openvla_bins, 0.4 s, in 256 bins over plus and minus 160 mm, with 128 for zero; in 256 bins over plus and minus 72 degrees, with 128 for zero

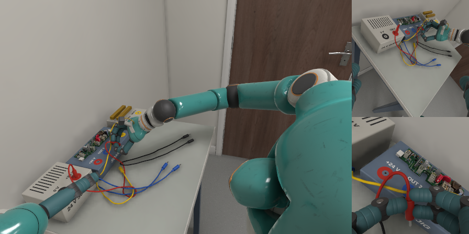R -220 94 790, -79 48 39, -24 -81 54, 2, tips 0 -12 129, 12 7 130, -12 9 131. L -193 144 347, -7 10 99, 79 -60 12, 126, tips 0 75 145, 12 -74 147, -12 -74 147. Base. Camera 574, -3 -86 -51

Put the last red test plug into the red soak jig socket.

101 131 106 98 119 172 0 128 128 128 128 128 128 128 128 128 128 128 128 128 128 128 255 128 128 128 128 128 128 128 128 128 128 128 128
